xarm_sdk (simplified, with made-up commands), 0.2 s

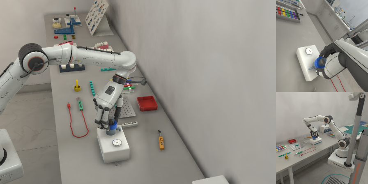R 599 -129 125, 0 1 -100, -94 -34 -1, 48, tips 21 33 176, 34 102 178, 9 102 177, -14 57 86, -30 57 78. Base. Camera 40 -1182 1028, 47 71 -52, 84 -54 3
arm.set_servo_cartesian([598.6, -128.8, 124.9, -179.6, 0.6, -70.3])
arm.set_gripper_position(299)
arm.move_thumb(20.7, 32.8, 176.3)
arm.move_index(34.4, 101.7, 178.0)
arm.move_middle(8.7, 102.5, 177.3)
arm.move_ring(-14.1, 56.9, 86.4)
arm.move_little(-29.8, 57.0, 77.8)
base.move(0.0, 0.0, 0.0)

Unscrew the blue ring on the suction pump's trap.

arm.set_servo_cartesian([598.3, -130.0, 125.1, -180.0, 0.0, -44.3])
arm.set_gripper_position(208)
arm.move_thumb(24.9, 68.5, 165.6)
arm.move_index(31.9, 80.7, 173.1)
arm.move_middle(8.5, 83.9, 171.3)
arm.move_ring(-14.1, 57.9, 82.4)
arm.move_little(-29.8, 58.0, 74.8)
base.move(0.0, -0.1, 0.0)
